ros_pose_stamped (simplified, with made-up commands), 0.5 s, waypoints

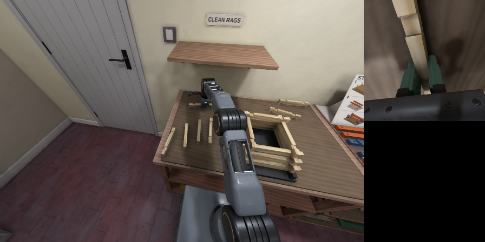R 697 163 835, 19 3 -98, 97 17 19, 15. Base. Camera 18 182 1398, 66 13 -74, 20 -98 0
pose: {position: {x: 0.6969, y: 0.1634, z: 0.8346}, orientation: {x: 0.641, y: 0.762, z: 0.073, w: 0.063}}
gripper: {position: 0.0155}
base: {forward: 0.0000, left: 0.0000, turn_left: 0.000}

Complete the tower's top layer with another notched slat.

pose: {position: {x: 0.6877, y: 0.1161, z: 0.9050}, orientation: {x: 0.637, y: 0.732, z: 0.198, w: 0.136}}
gripper: {position: 0.0000}
